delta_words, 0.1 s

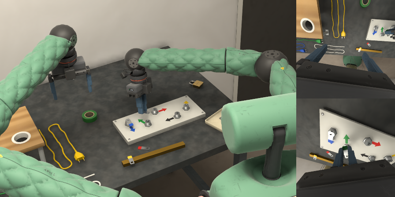R -87 1165 1560, 6 97 -22, 53 16 83, 15. L -312 948 1389, 0 100 0, 95 0 30, 110. Camera 2046, -3 58 81, 100 6 0

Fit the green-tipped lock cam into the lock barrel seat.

R left 6 down 16 away 6 cw 10 close 15 L right 0 tipaway 0
